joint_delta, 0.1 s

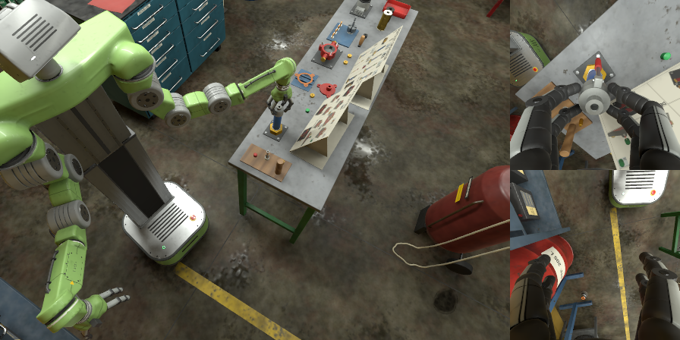R joints 27 -23 96 43 114 155 -3, 434 -376 215, 0 0 -100, 0 100 0, 126, tips 18 -74 147, 18 74 147, -18 74 147, -18 -74 147. L joints 64 26 50 30 51 -135 -132, 322 695 182, 1 0 -100, 47 88 0, 38, tips 20 26 146, 18 -28 146, -18 -27 146, -18 26 146. Torso joints 754. Base. Camera 794 -93 1261, -28 37 -88, 76 65 3

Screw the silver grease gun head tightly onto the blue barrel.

R500500499500500500500500 L500504536471514479575522t498512500i500490500m500487500r500514500 B500500500
